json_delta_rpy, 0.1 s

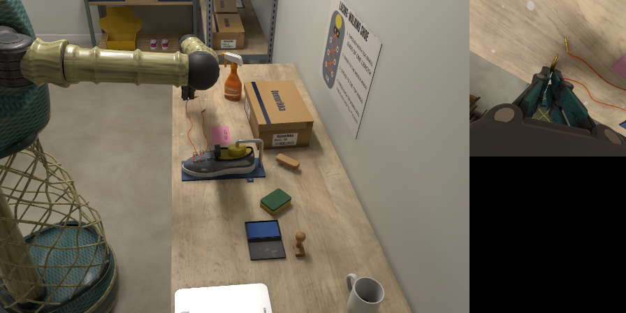R 730 -114 84, -7 2 -100, -30 -95 0, 6. Base. Camera -181 -1414 1032, 53 57 -63, 75 -66 4

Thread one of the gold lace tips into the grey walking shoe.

{"arm": {"position": {"x": -9.7, "y": -18.2, "z": 1.2}, "rotation": {"roll": 0.1, "pitch": 0.3, "yaw": -7.3}, "grip": 0.00}}
